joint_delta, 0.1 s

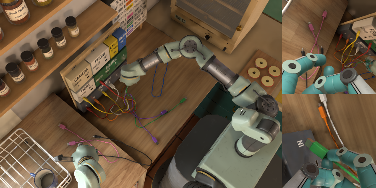R joints 103 6 -124 75 -118 84 99, 634 -98 90, 32 -30 -90, -52 74 -44, 13, tips 0 27 100, 8 1 144, -8 1 144. L joints 128 77 -107 121 -108 77 0, 486 339 298, 58 -27 -77, 70 -32 64, 20, tips 0 -28 100, 12 -7 146, -11 -7 146. Torso joints 388. Base. Camera 148 435 1333, 27 -36 -89, -77 -64 2

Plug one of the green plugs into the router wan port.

R471531527496503494594496t500501500i487498493m513497493 L500500500500500500500501t500499502i501499499m500500500 B500500500
